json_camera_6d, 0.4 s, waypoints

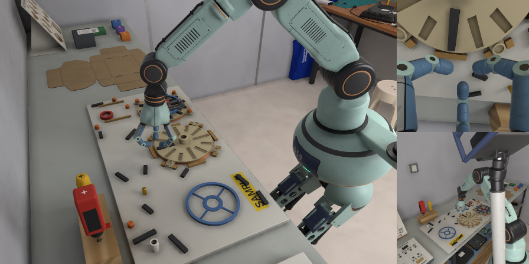R -135 38 973, -7 83 55, 7 55 -83, 30, tips 0 -23 132, 20 12 133, -20 12 132. Base. Camera 678, 0 -80 -60
{"arm": {"position": [-0.135, 0.038, 0.973], "rotation": [0.995, 0.019, 0.096, 0.069, 0.553, -0.830], "gripper": 0.030, "thumb": [0.000, -0.023, 0.132], "index": [0.020, 0.012, 0.133], "middle": [-0.020, 0.012, 0.132]}, "base": [0.000, 0.000, 0.000]}

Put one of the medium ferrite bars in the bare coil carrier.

{"arm": {"position": [-0.201, 0.077, 0.913], "rotation": [0.915, 0.260, -0.307, -0.402, 0.531, -0.746], "gripper": 0.030, "thumb": [0.000, -0.023, 0.133], "index": [0.020, 0.012, 0.133], "middle": [-0.020, 0.012, 0.132]}, "base": [0.000, 0.000, 0.000]}
